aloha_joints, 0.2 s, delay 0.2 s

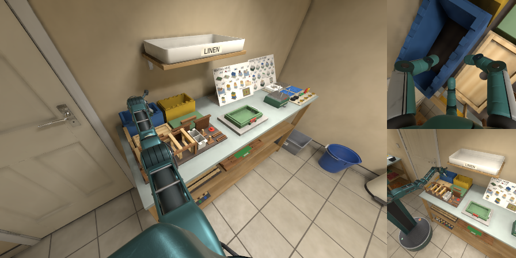R joints -83 71 40 2 -44 165, 191 754 988, 19 45 -87, 8 -89 -45, 56, tips 0 -37 152, 31 18 152, -31 18 152. Torso joints 541. Base. Head 55 42. Camera 78 69 1443, 43 61 -67, 82 -57 0
[-1.447, 1.233, 0.707, 0.032, -0.760, 2.886, 0.38, 0.000, -0.037, 0.152, 0.031, 0.018, 0.152, -0.031, 0.018, 0.152, 0.541, 0.000, 0.000, 0.000, 0.959, 0.732]

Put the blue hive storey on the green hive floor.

[-1.444, 1.215, 0.659, 0.039, -0.693, 2.878, 0.38, 0.000, -0.037, 0.152, 0.031, 0.019, 0.152, -0.031, 0.018, 0.152, 0.541, 0.000, 0.000, 0.001, 0.959, 0.732]
